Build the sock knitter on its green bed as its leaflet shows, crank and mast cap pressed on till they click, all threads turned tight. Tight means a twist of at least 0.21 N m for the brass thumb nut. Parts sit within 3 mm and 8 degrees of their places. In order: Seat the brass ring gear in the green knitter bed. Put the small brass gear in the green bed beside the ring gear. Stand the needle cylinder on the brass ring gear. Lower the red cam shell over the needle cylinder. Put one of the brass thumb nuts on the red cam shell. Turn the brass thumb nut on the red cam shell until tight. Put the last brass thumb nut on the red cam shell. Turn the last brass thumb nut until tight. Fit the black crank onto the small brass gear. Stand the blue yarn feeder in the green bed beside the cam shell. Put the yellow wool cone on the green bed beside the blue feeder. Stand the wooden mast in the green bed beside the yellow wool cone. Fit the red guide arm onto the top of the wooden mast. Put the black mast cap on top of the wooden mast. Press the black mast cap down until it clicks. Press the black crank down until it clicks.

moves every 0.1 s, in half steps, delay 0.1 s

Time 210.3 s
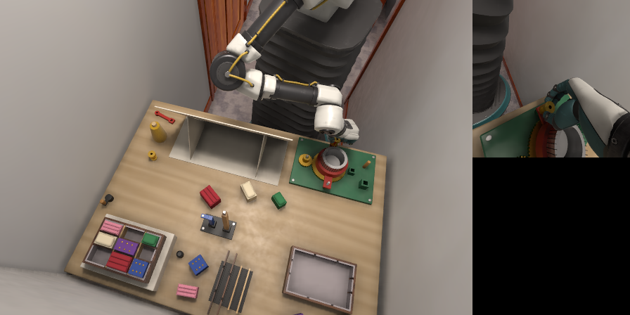C564 R585719374500600500594500534017t515532624i526563625m506565625r490540560l479539554e492647388

R504498501500520500500t504532485i496481493r500501498l500501498
R504498499500558500500t505536481i496479491m500481491
R504498499500588500500t507542476i495475489m500478489r499501498l500501499
R506498499500596500500r499501499l500501499
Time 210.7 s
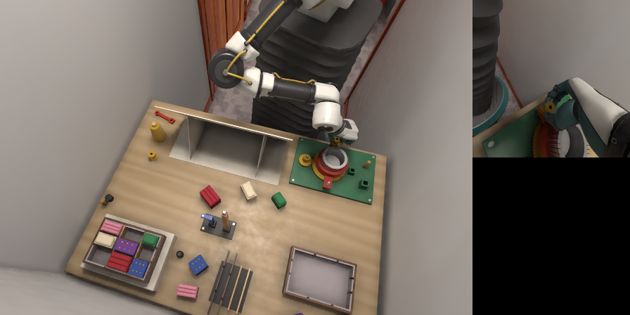C564 R585719374500600500598500518016t512532623i526563625m505564625r491541558l479540552e490648394

R506498497498590500500t513541477i494477490
R503498495498554502500t517541477m501477488r500502499l500501499
R501498494498524502500t521541477i495480491
hold
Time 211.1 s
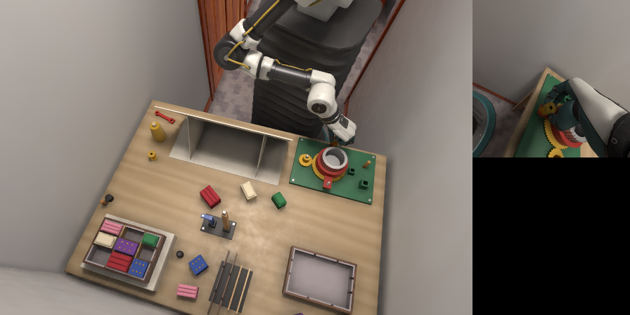C564 R586719374501600500593500463011t504534622i527559624m503563624r490542557l478541551e495661421

Rt522540477i494477489m504483491
Rt516530487i497481493m504487494
R502496498t505510498i501492498m501496499
Rt497500499i506499500m497502500
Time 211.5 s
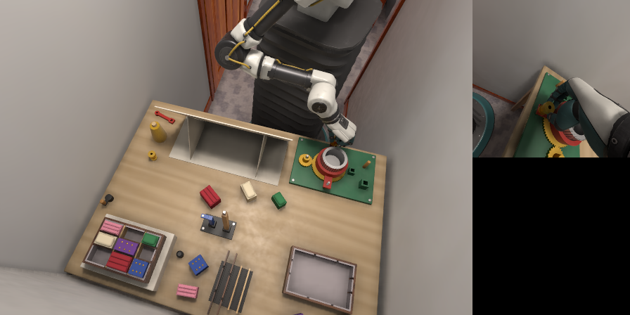C564 R586719373500600500592500462013t508533622i518565625m504559623r490543556l478542551e495661422

Rt496497499i502501499m497506500
Rt498494499i502503499m498508501r500500501l500500501
Rt505485501i501510499m501513502r500500503l500499501
Rt508486502i501510500m503510502r500499504l501498505
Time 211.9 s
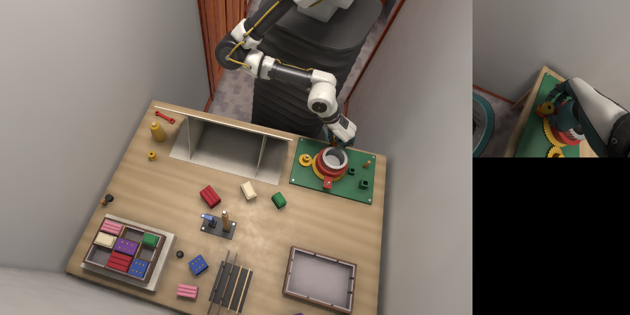C564 R586718374500600500592500461019t504530622i524567625m501563623r490543556l478542551e495662423

Rt508492502i500506500r500498507l501498506
Rt505499501i499500500m503503500
Rm502502501r500500503l500500503
Rr500500502l500500502
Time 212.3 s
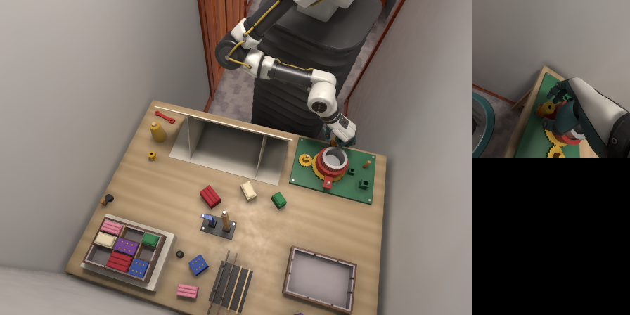C564 R585719374500600500592500461040t514519624i524575625m505573625r490541564l479540557e495661423

Rt501500500m501501500
Rm501500500
Rr500499501l501500501
hold
R502494502
R504480501
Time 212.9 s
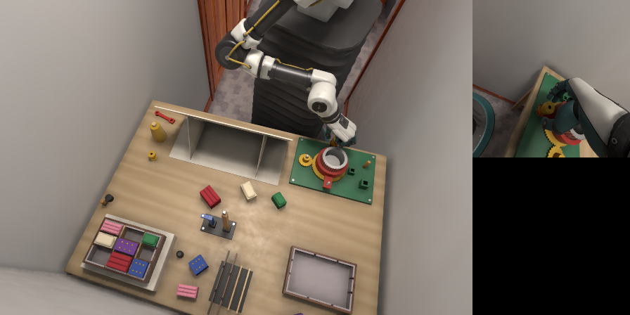C564 R585718374500600500592500461040t515519624i524574625m506575625r490540566l479540559e495661423

R506462499i500501501m500501500
R520444487500498502500
R537436473503496506500t500498501i500501500
R557440449503490510500m500501500
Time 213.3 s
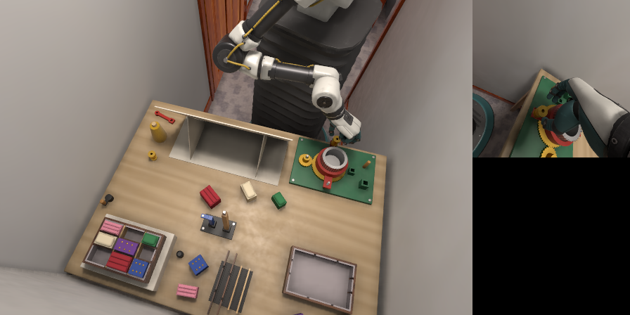C564 R588710372499600500592501462041t515519624i524575626m506575626r490540566l479540559e494660418

R569450434504486516500i500502500m500502500
R570454423503480520500
R558454425503474524500t501499500i500502500m500502500
R534458428504472526500
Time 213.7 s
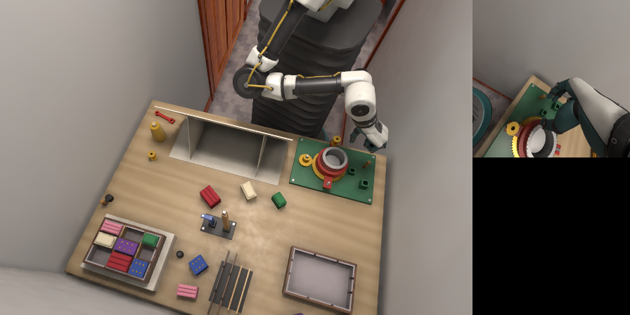C564 R601699356485599502596515475045t515517625i524577626m506577626r490540566l479540559e514667392

R512468430504472526500t500497500i500502500m500502500
R484484430504472526500
R462498431503472524500
R443514437501474520500
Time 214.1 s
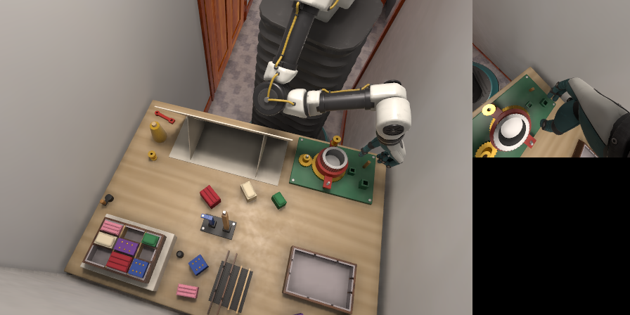C564 R598696341467595500594533495050t515514625i524579626m506579626r490540566l479540559e523662376

R438522450500476512500
R453516468501480504500
R478504485500486498500
R493500497500492498500
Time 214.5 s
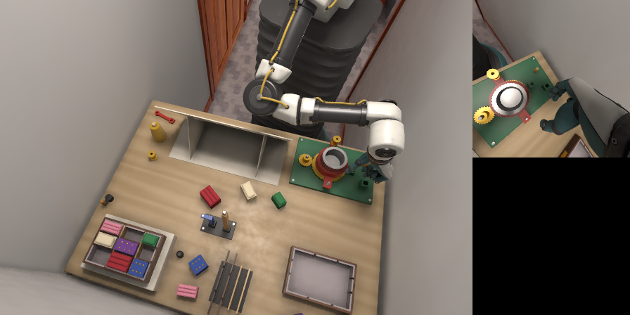C564 R588699334463593496592537508050t515514625i524579626m506579626r490540566l479540559e516653370

R500498500
hold
hold
R502498502 B500500499
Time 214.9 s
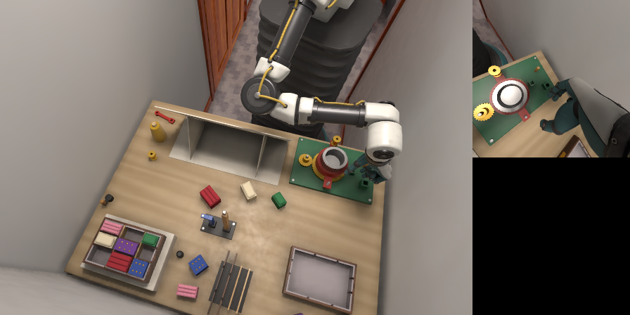C564 R588699333464593495592537510050t515514625i524579626m506579626r490540566l479540559e514650369

B498497490
B494491475
B489484458
B485480445
B481476434
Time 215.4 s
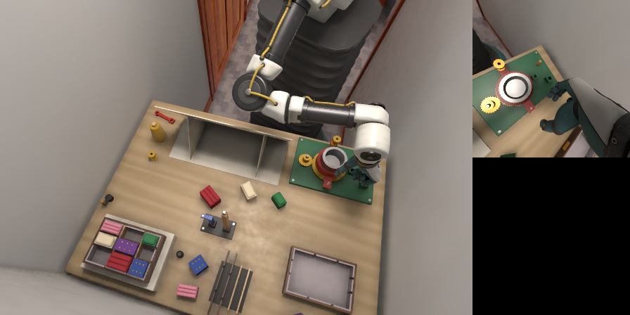C564 R573699331463593498593537502050t515514625i524579626m506579626r490540566l479540559e497649373

B480475430
B480474429
B482476433
B484479441
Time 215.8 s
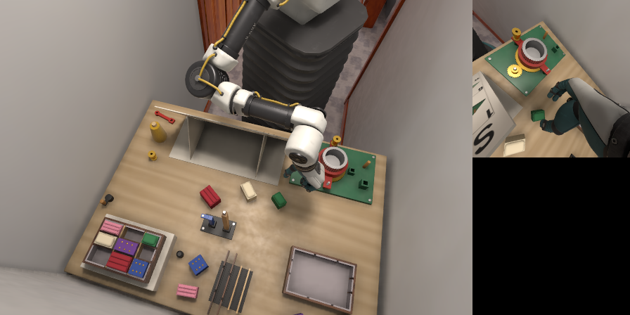C564 R537699330464593505592537486050t515514625i524579626m506579626r490540566l479540559e475650383

B488484453
B492489468
B496495485
hold
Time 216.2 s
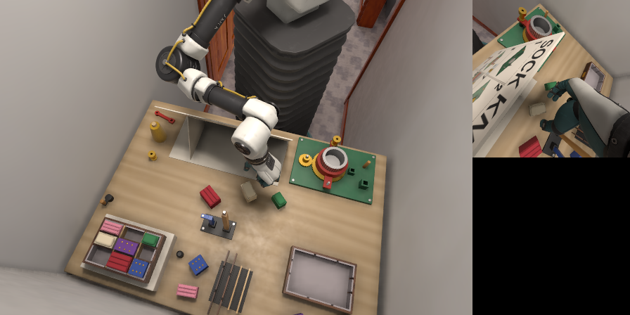C564 R509699335465593510589536472050t515514625i524579626m506579626r490540566l479540559e456650396

hold
hold
hold
hold
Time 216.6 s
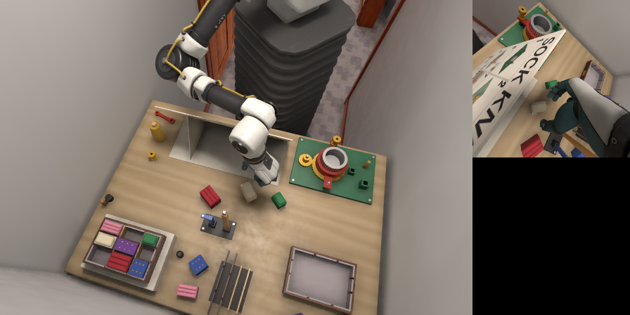C564 R510699334465593510589537472050t515514625i524579626m506579626r490540566l479540559e456650396

hold
hold
hold
hold
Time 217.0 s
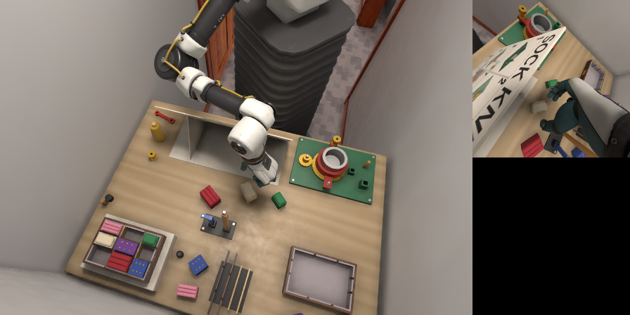C564 R510699334465593510589537472050t515514625i524579626m506579626r490540566l479540559e456650396

R492498498506496501500
R476500496511494503500
R451498493518488506500
R432494492523484507500
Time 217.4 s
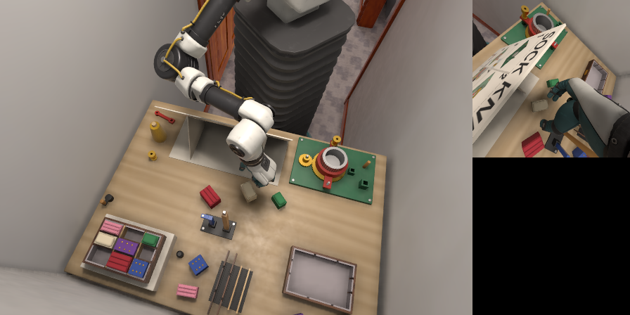C564 R507699334464592512589538476050t515514625i524579626m506579626r490540566l479540559e456649395

R416488493528480507500
R405484495529478506500
R400480498527478502500
R396478503525476499500
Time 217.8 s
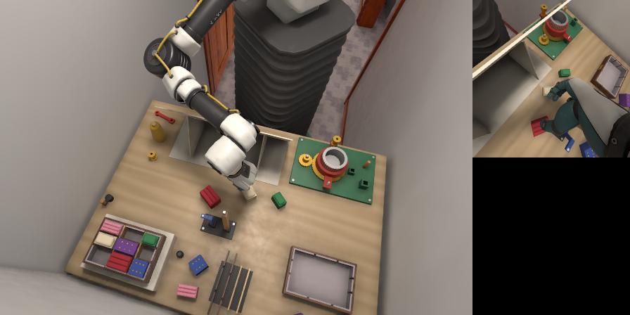C564 R491698333457587523589545496050t515514625i524579626m506579626r490540566l479540559e452639390

R395478508523476495500
R398480513521476492500
R397482519518474487500
R394486523516470483500
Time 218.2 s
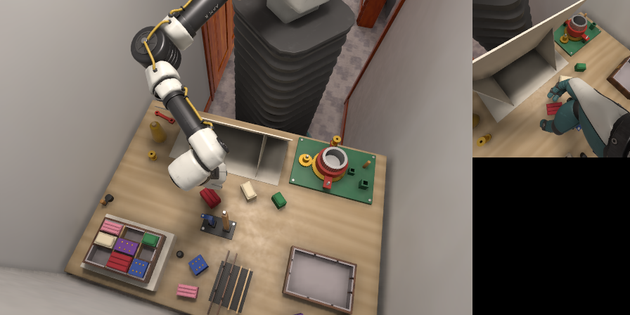C564 R469694334456584530590541518050t515514625i524579626m506579626r490540566l479540559e448628387

R400496528513470483500
R406508534510470482500
R412520540505470481500
R416532547504468479500
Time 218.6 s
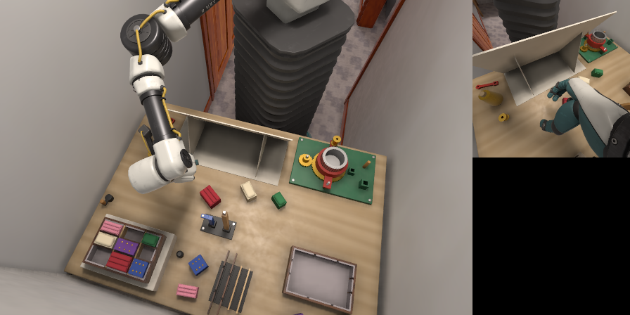C564 R448694339460587530588527540050t515514625i524579626m506579626r490540566l479540559e445621387

R422542553500468481500
R431552559500468484500
R435556563499470487500
R445560567499472487500
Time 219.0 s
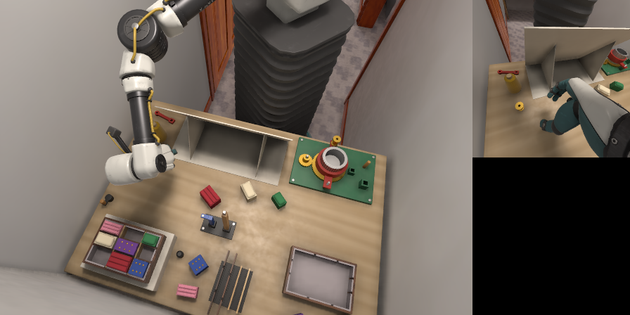C564 R431704348467592522580515559050t515514625i524579626m506579626r490540566l479540559e443620389

R454558566497474488500
R462552563496478490500
R474538549499484494500
R484526535500488496500
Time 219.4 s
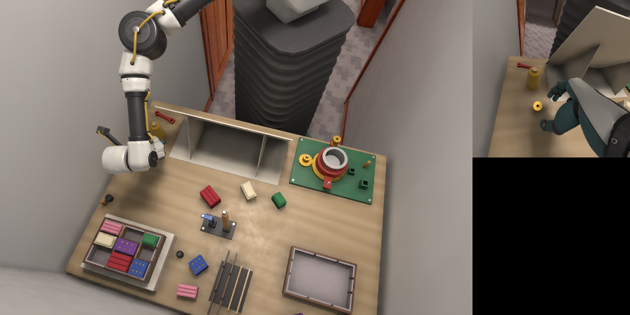C564 R420717361472595515569509572050t515514625i524579626m506579626r490540566l479540559e441624395

R497510518
hold
hold
hold
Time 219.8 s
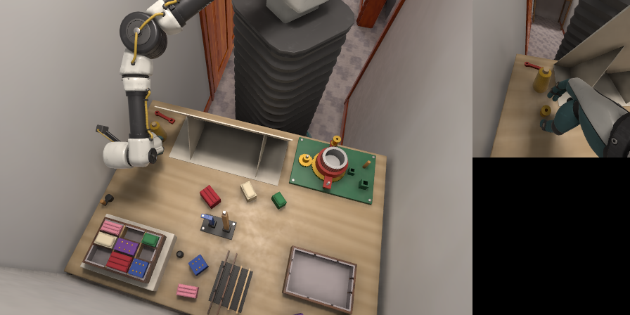C564 R418721366473595514565508576050t515514625i524579626m506579626r490540566l479540559e441626397

hold
hold
R504492502
R505492504
hold
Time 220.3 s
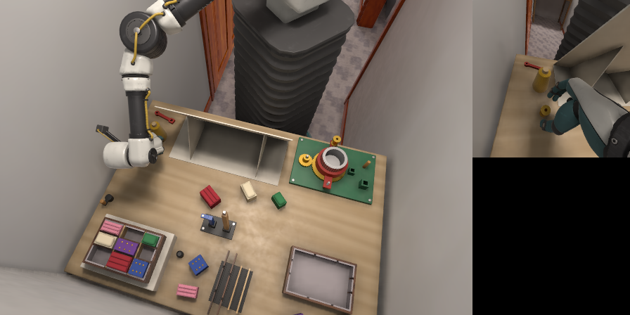C564 R418720365473595514565508576050t515514625i524579626m506579626r490540566l479540559e441625397

hold
hold
R503510505
R504524507t500502500i500499500m500499500
R504534507t500507499i500497499m500497499
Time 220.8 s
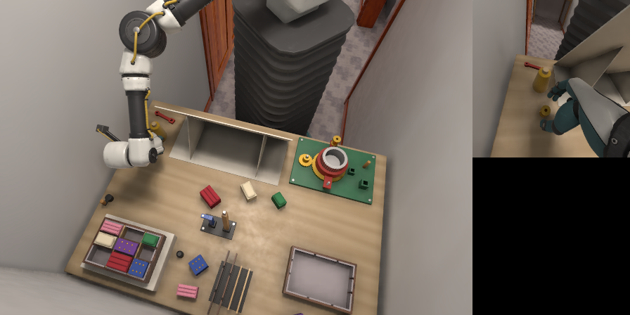C564 R418721366473595514565508576050t515514625i524579626m506579626r490540566l479540559e441626397

R504534502t500502500i500499500m500499500
R504528502t501507499i500496500m500496499r500500499l500500499
R506516501t500499500i500499500m500499500r500500501l500499500
R504504502r500500501
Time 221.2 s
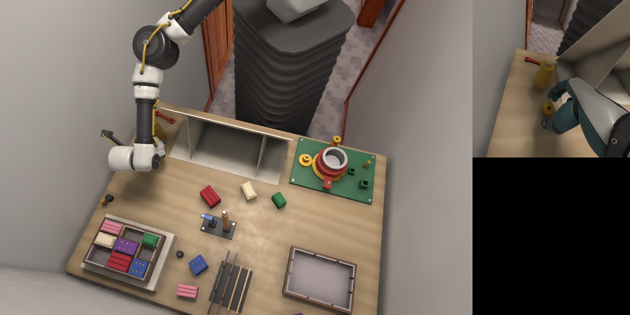C564 R418729366473595514565507575043t515518624i524577625m506577625r490540566l479540559e446638398

R504498502i500501500r500500501l500500501
hold
Rt500505500i500495500m500495500
Ri500495500
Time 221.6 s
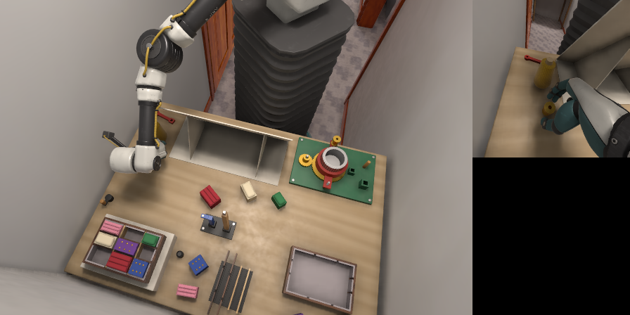C564 R418730366473595514565508576043t515518624i524576625m506576625r490540566l479539560e447640398

Rt500505500i500495500
Rt500504500i500495500m500495500
Rt500504500i500495500
Rt500504500i500495500m500496500
